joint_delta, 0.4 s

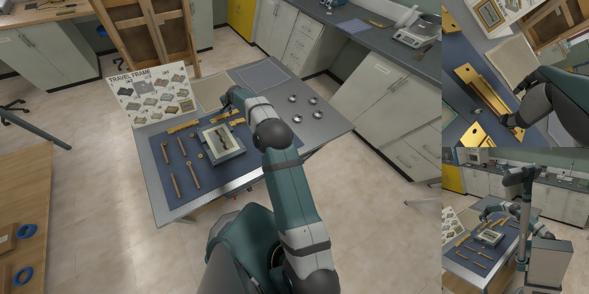R joints -57 63 55 25 -21, 477 634 86, 19 -10 -98, 29 96 -4, 32, tips 15 14 125, 15 79 125, 6 43 74. Torso joints 690. Base. Head 44 61. Camera -13 218 764, 35 34 -87, 69 -72 0

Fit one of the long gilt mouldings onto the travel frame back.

R508542478461528500t500500500m500500500 B500500500
